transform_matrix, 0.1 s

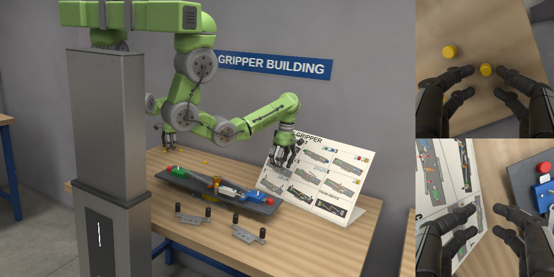R 428 -398 1010, 0 1 -100, -94 34 0, 23, tips 19 -19 147, 18 19 147, -18 19 147, -18 -19 146. L 603 339 867, 0 0 -100, 50 87 0, 28, tips 19 22 147, 18 -22 147, -18 -22 147, -18 22 147. Base. Camera -803 -823 1534, 80 51 -32, 55 -83 4
right matrix: -0.345 -0.939 0.000 0.428 -0.939 0.345 0.005 -0.398 -0.005 0.001 -1.000 1.010; gripper: 0.023; thumb: 0.019 -0.019 0.147; index: 0.018 0.019 0.147; middle: -0.018 0.019 0.147; ring: -0.018 -0.019 0.146
left matrix: -0.868 0.496 -0.001 0.603 0.496 0.868 -0.002 0.339 0.000 -0.002 -1.000 0.867; gripper: 0.028; thumb: 0.019 0.022 0.147; index: 0.018 -0.022 0.147; middle: -0.018 -0.022 0.147; ring: -0.018 0.022 0.147
base: 0.000 0.000 0.000

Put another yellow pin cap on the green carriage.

right matrix: -0.345 -0.939 0.001 0.429 -0.939 0.345 0.005 -0.398 -0.006 0.001 -1.000 1.010
left matrix: -0.868 0.497 0.000 0.603 0.497 0.868 -0.002 0.339 0.000 -0.002 -1.000 0.867; gripper: 0.020; thumb: 0.019 0.016 0.147; index: 0.018 -0.017 0.147; middle: -0.018 -0.016 0.147; ring: -0.018 0.017 0.147
